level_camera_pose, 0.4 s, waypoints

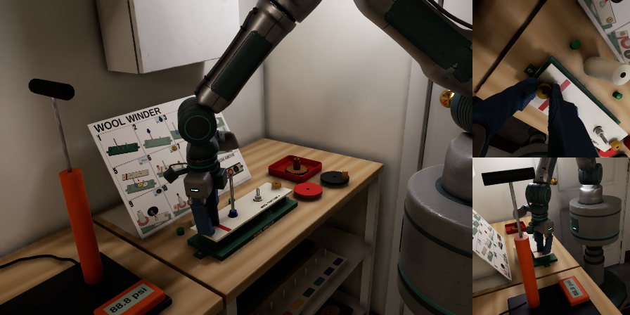R -82 456 763, 3 99 12, 26 -12 96, 24. Base. Camera 517, -2 37 93, 100 6 0
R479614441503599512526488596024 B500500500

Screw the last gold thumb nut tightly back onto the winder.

R481614439511599505589488544009 B501500500
